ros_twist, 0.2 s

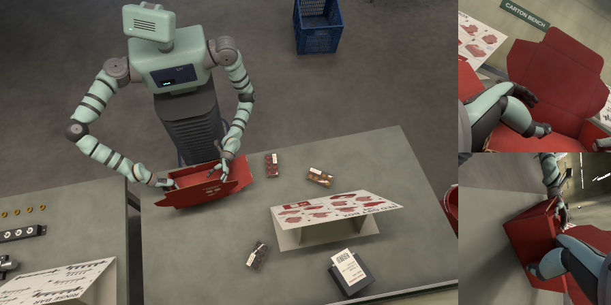R 540 -122 822, 47 7 -88, -6 100 5, 3, tips 12 35 103, 16 51 103, 3 51 104. L 525 70 866, 46 -87 -18, -87 -41 -25, 43, tips 13 -11 105, 18 -67 106, 3 -67 105. Base. Camera 1011 179 2096, -44 -1 -90, 17 98 -9

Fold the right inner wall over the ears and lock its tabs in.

right_twist: {linear: {x: -0.001, y: 0.000, z: -0.034}, angular: {x: -0.06, y: 0.00, z: -0.02}}
right_gripper: {position: 0.000}
right_thumb: {thumb_x: -0.010, thumb_y: -0.041, thumb_z: 0.032}
right_index: {index_x: 0.002, index_y: 0.027, index_z: 0.014}
right_middle: {middle_x: 0.000, middle_y: 0.013, middle_z: 0.006}
left_twist: {linear: {x: -0.002, y: 0.003, z: 0.001}, angular: {x: 0.00, y: 0.00, z: 0.00}}
left_gripper: {position: 0.043}
left_thumb: {thumb_x: -0.006, thumb_y: 0.000, thumb_z: 0.000}
left_index: {index_x: 0.000, index_y: 0.000, index_z: 0.000}
left_middle: {middle_x: 0.000, middle_y: 0.000, middle_z: 0.000}
cmd_vel: {linear: {x: 0.000, y: 0.000}, angular: {z: 0.00}}
